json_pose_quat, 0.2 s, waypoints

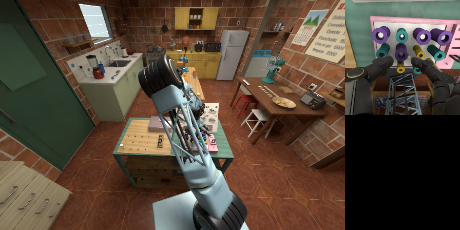R 591 -162 1016, 0 -4 -100, -31 -95 3, 37, tips 0 -31 175, 30 124 157, 0 29 178, -30 124 157. Base. Head -15 41. Camera 22 180 1766, 73 -20 -65, -27 -96 0
{"arm": {"position": [0.591, -0.162, 1.016], "rotation": [0.018, 0.988, -0.155, 0.001], "gripper": 0.037, "thumb": [0.000, -0.031, 0.175], "index": [0.030, 0.124, 0.157], "middle": [0.000, 0.029, 0.178], "ring": [-0.030, 0.124, 0.157]}, "base": [0.000, 0.000, 0.000], "head": [-0.269, 0.708]}

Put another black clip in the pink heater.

{"arm": {"position": [0.612, -0.115, 1.014], "rotation": [0.017, 0.988, -0.154, 0.002], "middle": [0.000, 0.028, 0.178]}, "base": [0.000, 0.000, 0.001]}
